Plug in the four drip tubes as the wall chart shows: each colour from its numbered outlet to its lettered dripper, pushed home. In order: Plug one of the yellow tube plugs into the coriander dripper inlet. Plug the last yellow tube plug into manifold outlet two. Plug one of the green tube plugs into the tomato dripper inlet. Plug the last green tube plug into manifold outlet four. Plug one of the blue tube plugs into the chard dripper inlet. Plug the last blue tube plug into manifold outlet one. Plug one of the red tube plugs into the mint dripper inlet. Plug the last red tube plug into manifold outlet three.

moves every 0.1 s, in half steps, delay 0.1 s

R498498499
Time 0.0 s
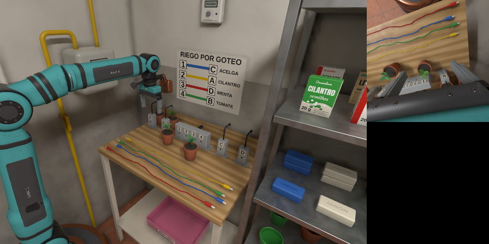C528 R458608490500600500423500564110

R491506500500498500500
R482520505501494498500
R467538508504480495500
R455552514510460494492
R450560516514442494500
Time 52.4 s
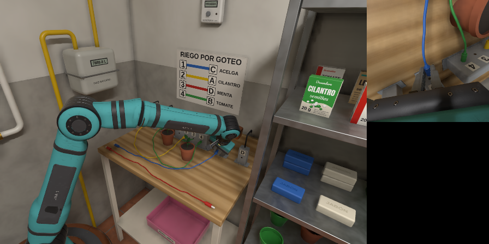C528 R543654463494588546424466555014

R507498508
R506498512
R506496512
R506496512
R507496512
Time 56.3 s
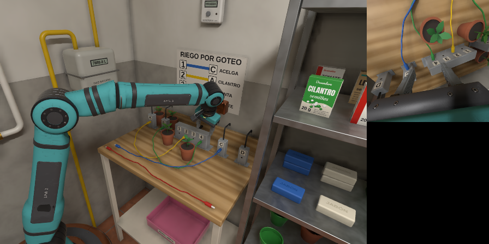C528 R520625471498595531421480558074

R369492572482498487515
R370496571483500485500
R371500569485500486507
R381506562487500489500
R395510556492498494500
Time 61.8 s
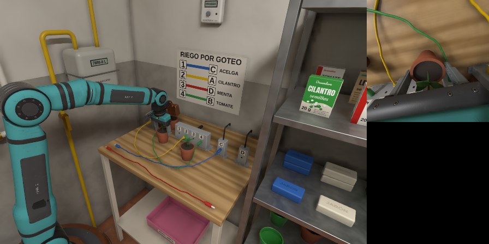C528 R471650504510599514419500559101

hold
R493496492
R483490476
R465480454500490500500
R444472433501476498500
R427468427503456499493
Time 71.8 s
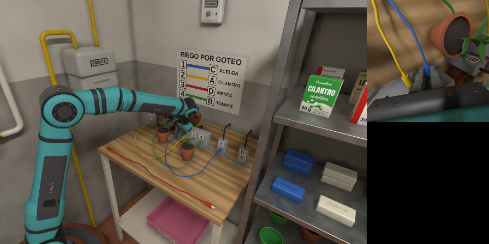C528 R492654507476589538427458553014

R494498495500500500500
R494498495500500500500
hold
R495498496
hold
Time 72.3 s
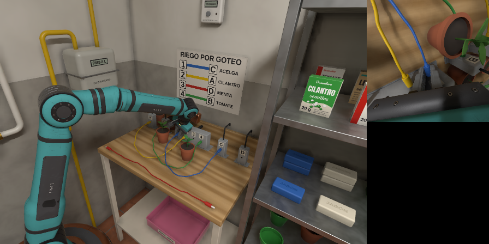C528 R492654507477589539427458553014

R497498496
R498498499
R500498500499500502514
R500498500500500500513
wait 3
R497496496
R497490492
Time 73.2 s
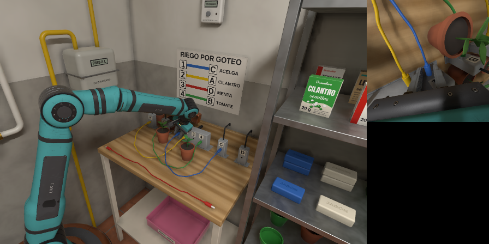C528 R492655507477589539427458553027

R501476485
R507464477495500496500
R517452466485500481500
R523450462475500465500
R525462466470500457500
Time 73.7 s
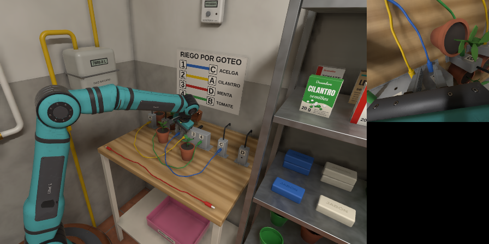C528 R494649502482592534424464555027

R524482474470500457500
R527506482474500463500
R523522489478500472500
R520534494486500482500
R514538498
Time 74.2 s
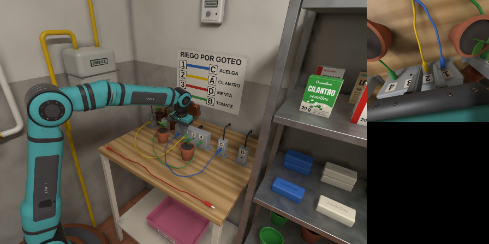C528 R500648497508598516419497559027

R508532502
R504524502
R501516503
hold
hold
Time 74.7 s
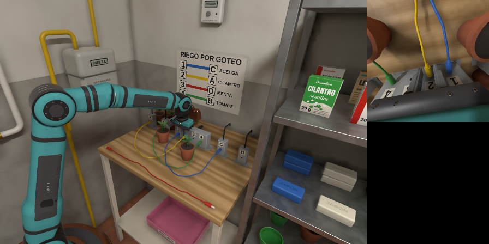C528 R502654498510598514419500559027

R498500499500500500473
hold
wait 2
R500498500
R501498503
R502498505
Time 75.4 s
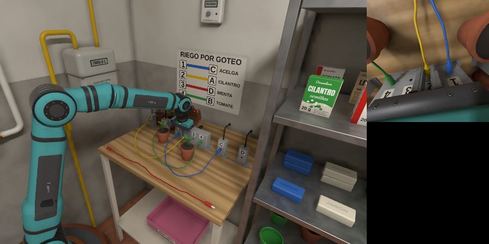C528 R502655498510598514419500559014

R505498507
R506498510
hold
hold
hold
R503498504502500496515
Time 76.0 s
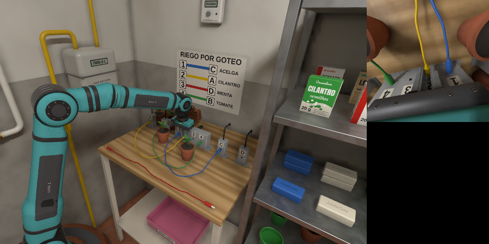C528 R502655498509599513419499559014

R501498503502500496513
R500498500
R495490496
R496476489
R497458483500502500500
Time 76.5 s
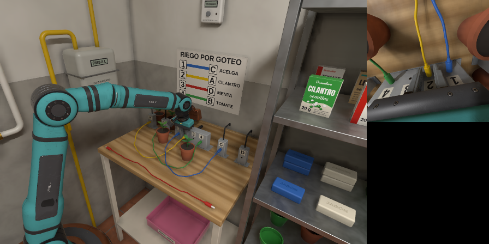C528 R502654499510598514419500559027

R498428468503510499500
R498400454504518497500
R497382437507532495500
R500384422509542491500
R505402402510552489500
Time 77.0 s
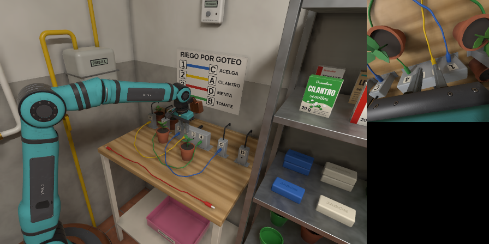C528 R502634488515598516430500571027

R507424388509556486500
R514452374507560486500
R517476368505560485500
R521496364505560485500
R522512362503560484500
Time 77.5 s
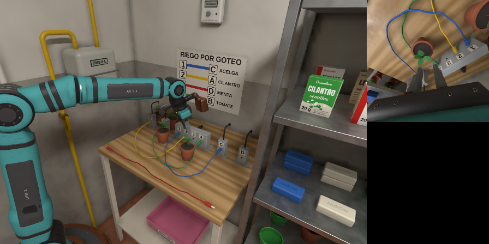C528 R506624461531594512467499594027

R526528364502560483500
R527540366500560482503
R530550370498560481500
R529556372497560483500
R530560374495560482500
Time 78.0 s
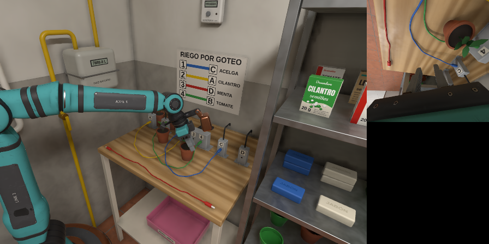C528 R512633433544589496512499599030

R529560376493560483500
R530562374492558485500
R530562374491554487500
R526560382492544489500
R524554391493532492500
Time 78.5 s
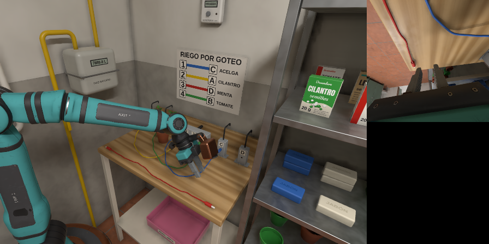C528 R519646406547584473551499586030

R518544413495520496500
R513532431497510496500
R507520454
R503512470498502499500
R501504485
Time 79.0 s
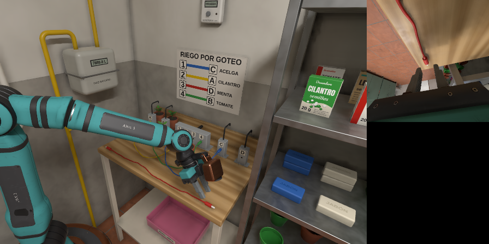C528 R522653392546582467559499581030

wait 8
R497498501
hold
hold
R501514498500500500496
R506530496
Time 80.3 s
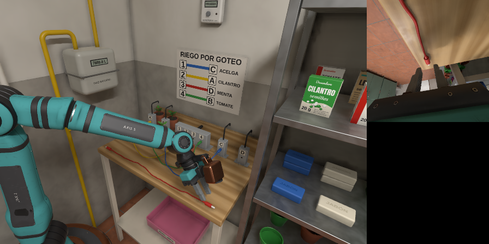C528 R523654391546582466559500581029

R510542494
R511542492
R506530492
R503520495
R501508498
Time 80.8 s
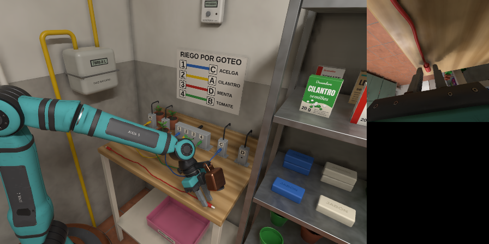C528 R525662389546582466559500581026

R498502499498500499474
hold
hold
hold
R499496502
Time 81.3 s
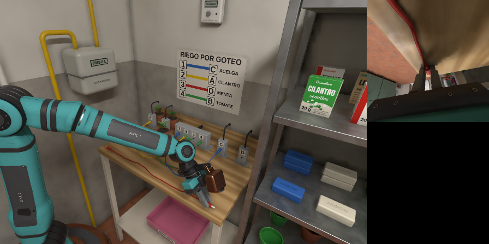C528 R525663389546582466559500581014

R503482508500498500500
R508464515500492500500
R518436531496478503500
R528420547491462505500
R541420562485444504500
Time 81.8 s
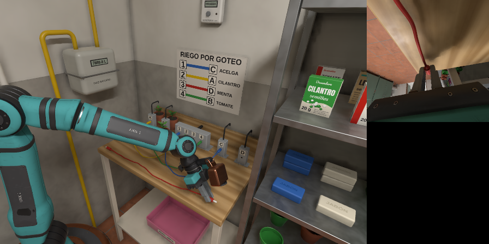C528 R528654394548582469550503587013

R547432569483434503500
R553452574481428502500
R558464577480426499500
R563480581481424498500
R562490583482424496500
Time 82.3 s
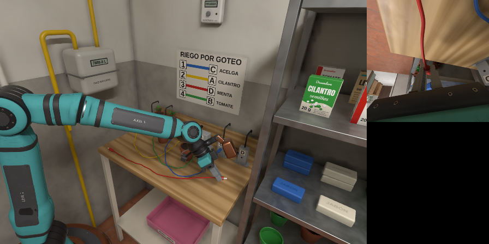C528 R540644410559580485500518598013

R561500585482424496500
R560508587480424495500
R559514584481426493500
R557520583482428491500
R555524575485432490500
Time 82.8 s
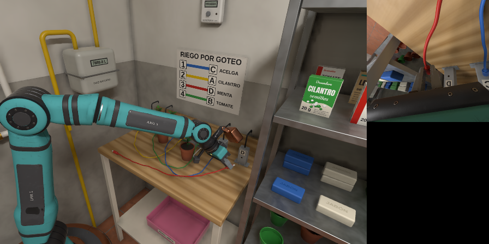C528 R552646427563577506453532583013

R551526569487440489500
R546526560491452491500
R540524555495464493500
R534522545498478495500
R525518535499488497500
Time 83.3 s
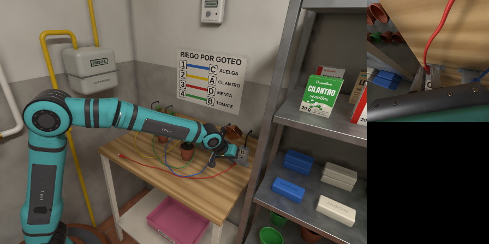C528 R564653442562575524428542555014

R517510524501494498500
R510504516
R505502509
hold
hold
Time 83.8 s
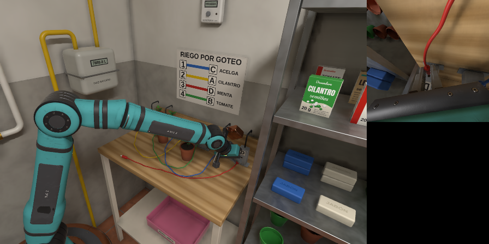C528 R567655446562574526427542553014

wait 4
R500494500
R502492501
R505488503
R506490505
R506492510
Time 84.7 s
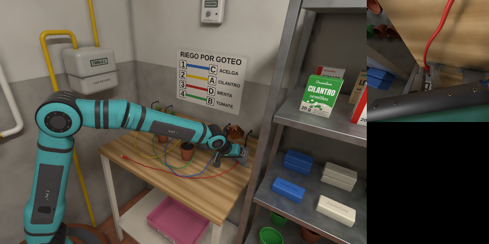C528 R567654446562574526427542553014

R506496512
R506496512
R506496512
R507496512
R509496513
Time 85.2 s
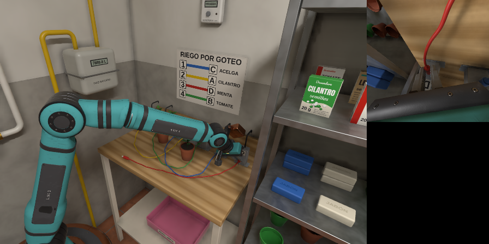C528 R569654448561574526427542553014

R509496513
R508496515
R510496516
R509496513
R509496513
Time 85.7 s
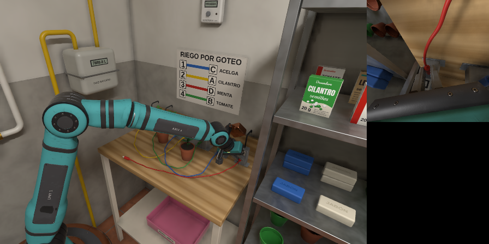C528 R570654450561575525426542553014

R498496499501500498500
hold
hold
hold
hold
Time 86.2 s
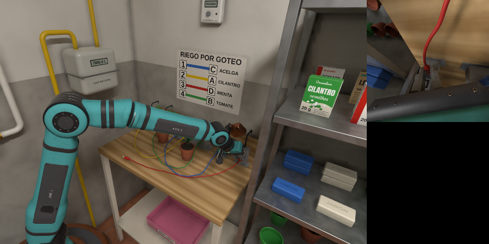C528 R571654450561575525427542553013

hold
R496496498501498498500
R495496497
hold
hold
R496496500
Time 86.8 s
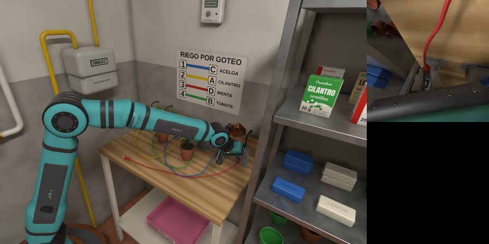C528 R571654450562574526427543553013

R498496504500500500515
R498496504500500500513
hold
R498498499
hold
R495496497
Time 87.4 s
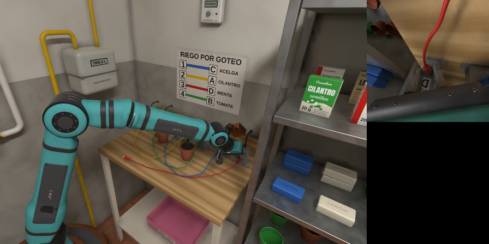C528 R571654450562574526427542553026

R491492496
R478486490
R463478484499498502500
R433468479499494502500
R403458475499486506500
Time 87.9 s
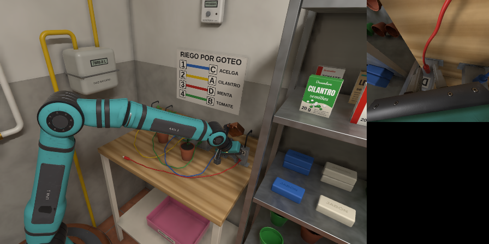C528 R567652448561574526426542553026

R376456476497476510500
R361458479498464514500
R355470488496454518500
R351478495493448519500
R351486501490446520500
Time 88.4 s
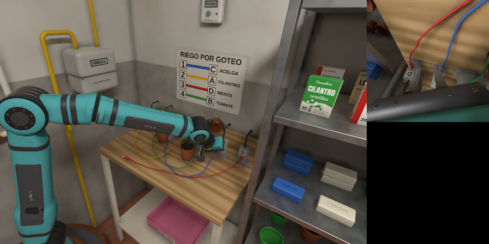C528 R537644444545580539411536530026

R350490507488444521500
R351492510486444520500
R352496513484442519500
R351496514482442518500
R352498517483442516504
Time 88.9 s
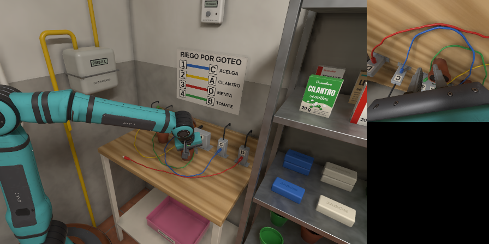C528 R505643446517589542404525487026

R353498520481442515500
R355498519480444513500
R355500519480444510500
R357502520479444507500
R357506520478442505500
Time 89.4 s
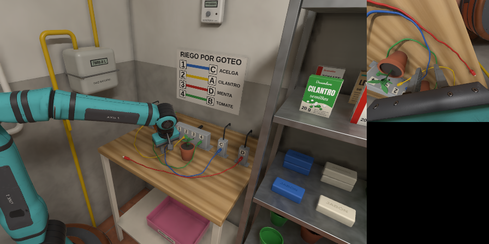C528 R474643450494595531417513446030

R359512521478442505500
R361520522479446503500
R363528525481450502500
R374532526487462500500
R389534526491472500500
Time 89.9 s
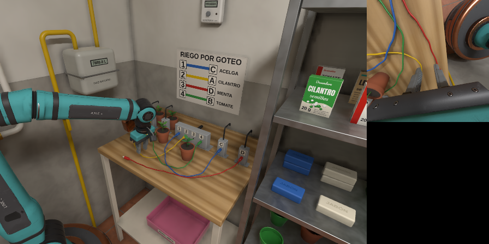C528 R447647454486598513442502419030

R412530522496484500500
R431526518498490499500
R454518513
R469512509
R484506506
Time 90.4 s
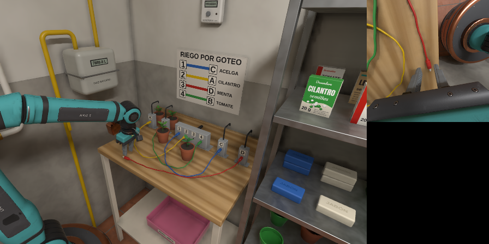C528 R430654459486599508451500413030

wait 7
R499498497
hold
R501498498
R501498498
hold
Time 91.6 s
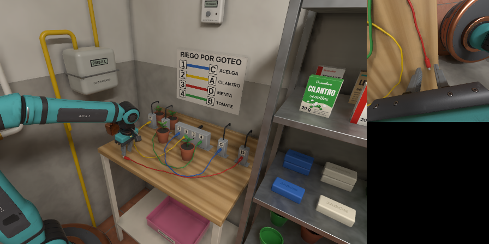C528 R429654459485599509451500413030

hold
hold
R498516499500500500495
R498534499
R497546501
R496544500
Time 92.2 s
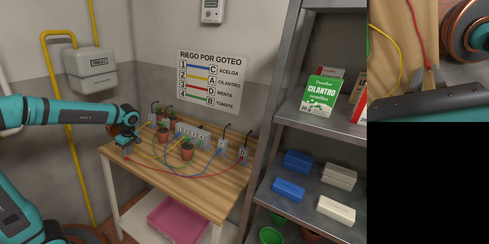C528 R429658459485599509451500413025

R496534500
R496522498
R498510499500500500500
R498504499500500500475
hold
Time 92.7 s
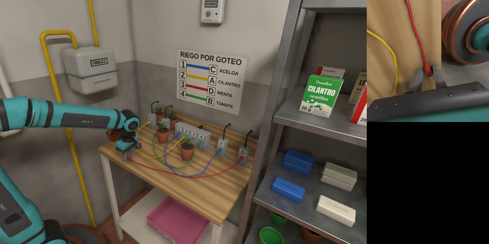C528 R429664459485599508451500413025

hold
hold
R500496500
R509482500500502500500
R521464503500504500500
R542436509503516499500
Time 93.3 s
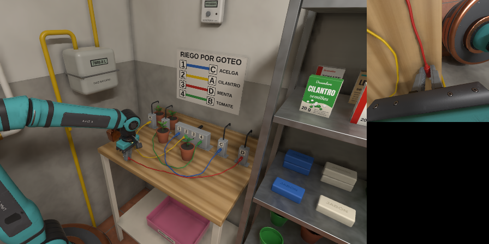C528 R430663459485599509450500413014

R563416517504530497500
R578408522505548494500
R587416527506562492500
R593430532507570490500
R601444535505572489500
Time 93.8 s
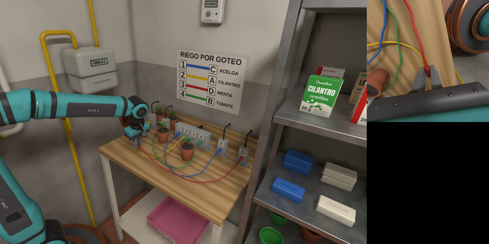C528 R444646464491598515427504432014

R606458538506572487500
R611470538504572487500
R613480537504574487500
R613488537502574486500
R613496537502572486500
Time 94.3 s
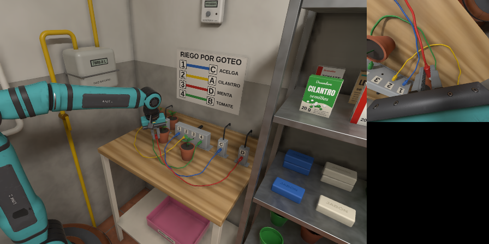C528 R471638473511598518402513487014

R613502537500572487500
R611514538500572487500
R606526538498570486500
R594540536497564488500
R582548533496554489500
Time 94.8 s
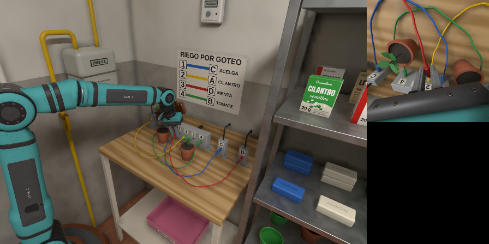C528 R494642481526596507410522538014

R568552529497542492500
R558552523496528494500
R543542516498516495500
R531534513499508497500
R521524508501504498500
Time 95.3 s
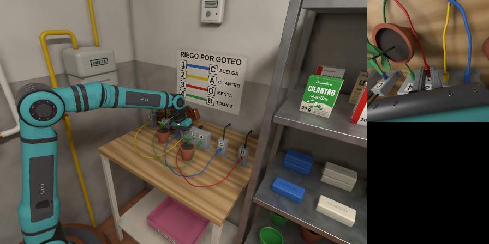C528 R507652486531595499421526556014

R513516506
hold
hold
hold
R498498499
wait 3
R502498501
R506496501
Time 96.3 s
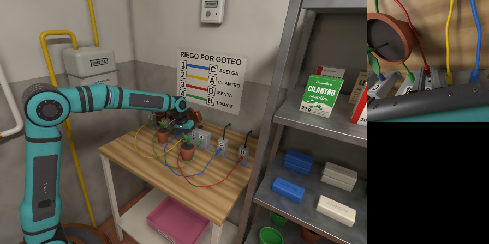C528 R509655487531595499422526556014

R510496503
R508496506
R507498508
R506498510
R506498510
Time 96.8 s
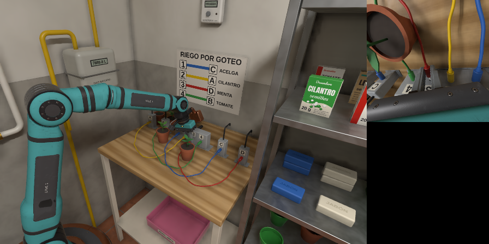C528 R510655488531595499422526556014

R506496512
R507498512
R507498512
R509498513
R509498513
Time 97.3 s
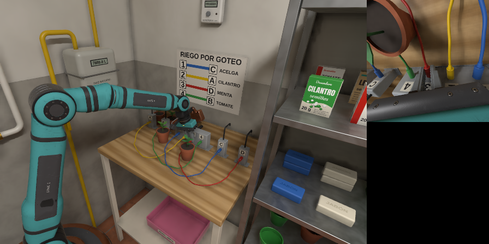C528 R512655490530595499422526556014

R511498514
R498498499500500500500
R498498499501500498500
hold
hold
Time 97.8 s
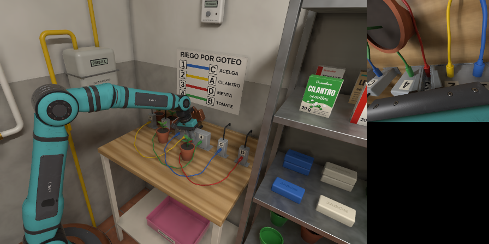C528 R513655491530595498422526556014

hold
hold
R499498497
R497498496
R497498496501500498500
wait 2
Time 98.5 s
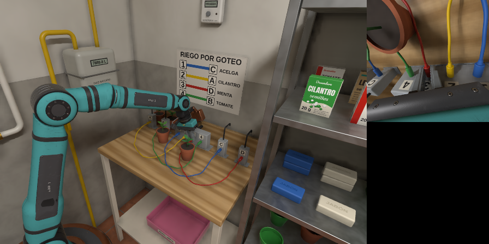C528 R513655491531595499422526557014

hold
R498498499
R502498501499500502514
R502498501499500502513
hold
R498498499
hold
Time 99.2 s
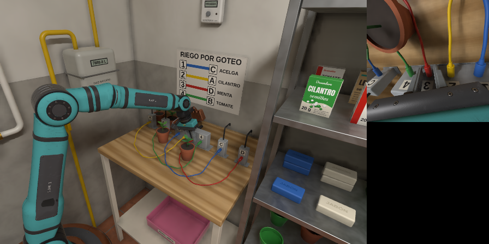C528 R513655491530595499422526557027

R495494497
R493492497
R488480497
R481468498502500501500
R469448505511500514500
